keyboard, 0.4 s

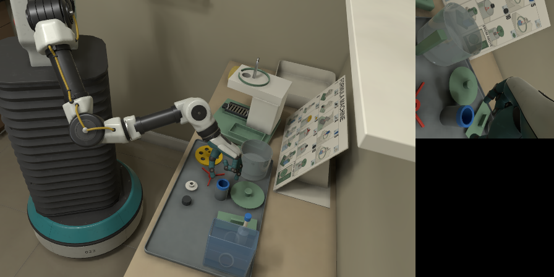R 137 767 688, 0 91 -41, 100 0 -1, 38, tips 15 11 124, 15 83 126, 6 43 74, -10 40 66, -22 39 60. Base. Camera 1633, 7 67 74, 99 -11 0

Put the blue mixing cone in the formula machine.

> a1 f26 x12 thumb 1 11 0 index 1 -10 0 middle 0 0 -1 ring 0 0 -2 little 0 0 -1
